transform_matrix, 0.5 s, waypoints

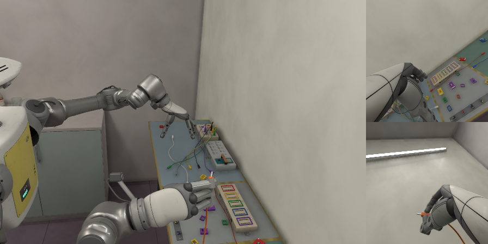R 615 -334 515, 88 46 -7, 41 -69 60, 0, tips 18 39 122, 20 59 123, 7 49 67, -11 47 60. L 637 223 334, 0 0 -100, -100 0 0, 104, tips 9 10 133, 25 -112 135, 7 -113 135, -11 -113 131. Base. Camera 446 -836 901, 18 89 -42, 98 -17 5
right matrix: -0.230 0.406 0.885 0.615 0.562 -0.687 0.461 -0.334 0.795 0.603 -0.070 0.515; gripper: 0.000; thumb: 0.018 0.039 0.122; index: 0.020 0.059 0.123; middle: 0.007 0.049 0.067; ring: -0.011 0.047 0.060
left matrix: 0.000 -1.000 -0.002 0.637 -1.000 0.000 0.001 0.223 -0.001 0.002 -1.000 0.334; gripper: 0.104; thumb: 0.009 0.010 0.133; index: 0.025 -0.112 0.135; middle: 0.007 -0.113 0.135; ring: -0.011 -0.113 0.131
base: 0.000 0.000 0.000

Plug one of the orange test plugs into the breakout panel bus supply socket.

right matrix: -0.230 0.405 0.885 0.570 0.561 -0.688 0.460 -0.334 0.795 0.603 -0.069 0.553; thumb: 0.019 0.049 0.119; index: 0.021 0.051 0.119; middle: 0.007 0.049 0.066; ring: -0.011 0.047 0.059
left matrix: 0.000 -1.000 -0.002 0.636 -1.000 0.000 0.001 0.223 -0.001 0.002 -1.000 0.335
